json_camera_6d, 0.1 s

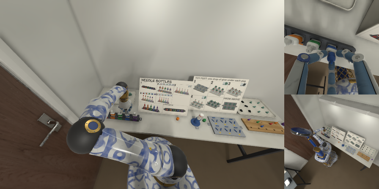R -119 134 739, 1 69 73, 95 22 -22, 27, tips 0 -21 146, 18 11 146, -19 11 146. Base. Camera 1507, 0 -69 -73
{"arm": {"position": [-0.119, 0.134, 0.739], "rotation": [0.310, -0.692, 0.652, 0.951, 0.221, -0.217], "gripper": 0.027, "thumb": [0.000, -0.021, 0.146], "index": [0.018, 0.011, 0.146], "middle": [-0.019, 0.011, 0.146]}, "base": [0.000, 0.000, 0.000]}

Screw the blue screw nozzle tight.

{"arm": {"position": [-0.119, 0.133, 0.739], "rotation": [-0.164, -0.718, 0.676, 0.986, -0.124, 0.108], "gripper": 0.027, "thumb": [0.000, -0.021, 0.146], "index": [0.018, 0.011, 0.146], "middle": [-0.019, 0.011, 0.146]}, "base": [0.000, 0.000, 0.000]}
